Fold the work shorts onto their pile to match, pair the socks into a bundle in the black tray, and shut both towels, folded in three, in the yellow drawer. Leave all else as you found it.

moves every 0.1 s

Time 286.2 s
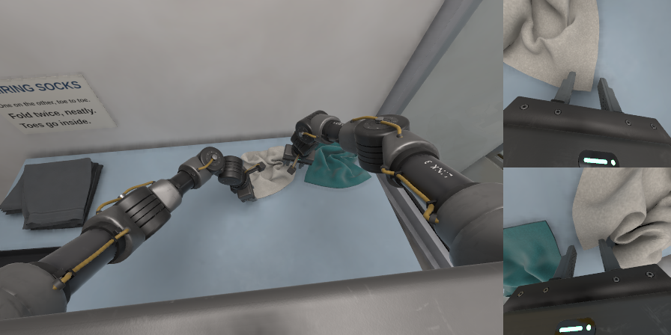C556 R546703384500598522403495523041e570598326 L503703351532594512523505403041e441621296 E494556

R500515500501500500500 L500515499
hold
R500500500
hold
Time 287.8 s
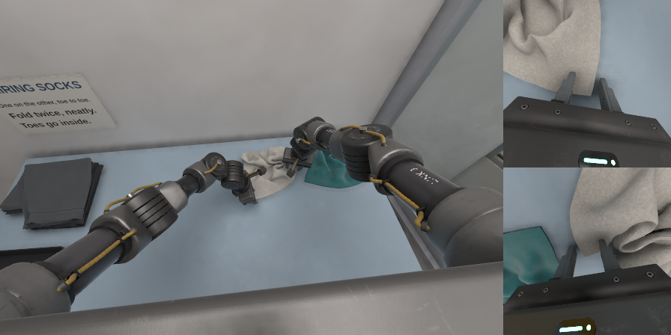C556 R546708385500597523403494523041e564602324 L504708351532594513522506403041e446620296 E494556

R500502500
R499503501500500500492 L499502501499500500491
R497502501 L499502503
R496502501500500499484 L499502505500500500484
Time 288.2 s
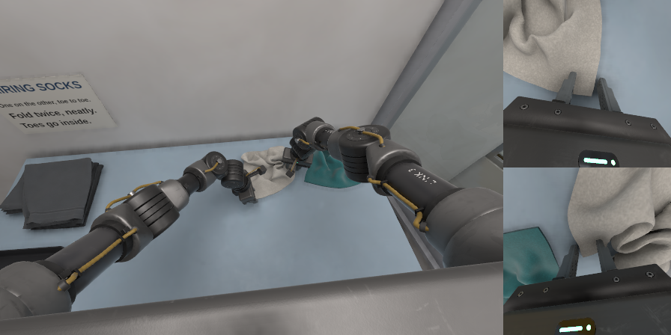C556 R545708386499597524403494523027e563602324 L504708352532594513523505403031e447620297 E494556

R496502501 L499502505
R496502501499500499490 L498502504499500500490
R496502501 L498502505499500500490
R496502501500500500495 L499503505499500500494
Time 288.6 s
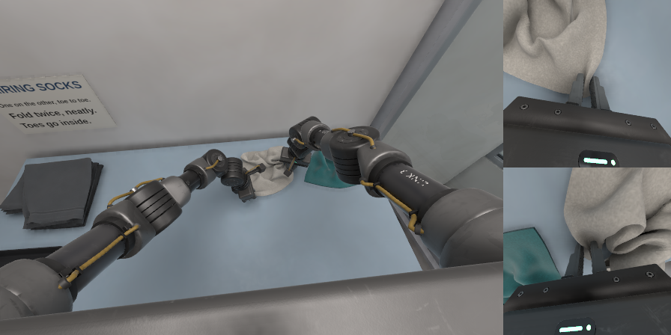C556 R543708386500597523403494523010e558603323 L504708354532594513522506403009e448618298 E494556

R495502501500500500500 L498503505
R497503500500500500495 L498502504500500500495
R498503500500500499495
L499503501
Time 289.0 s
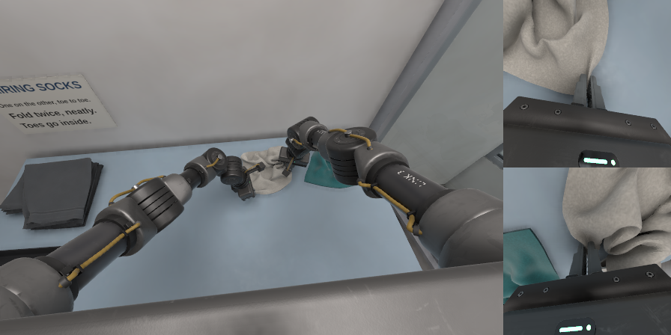C556 R542708387500597524403495523005e556603323 L503708355533594513522506403004e449617299 E494556

hold
R500503500499500500500
hold
hold
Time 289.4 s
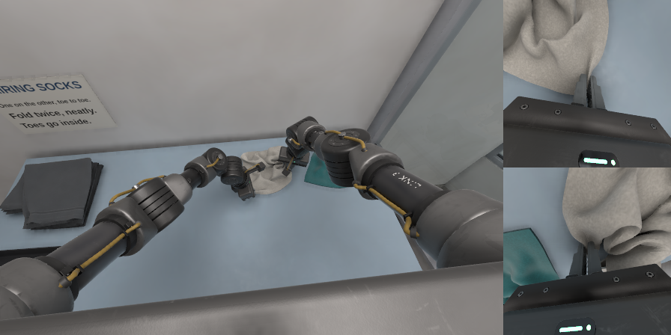C556 R542708387500597523403495523005e553604322 L504708356532594513522506403004e449616299 E494556

hold
R500496497499504502500 L498496501501500500500
R499488496497507504500 L496488501502500500500
R500482496497509505500 L495482502503500500500
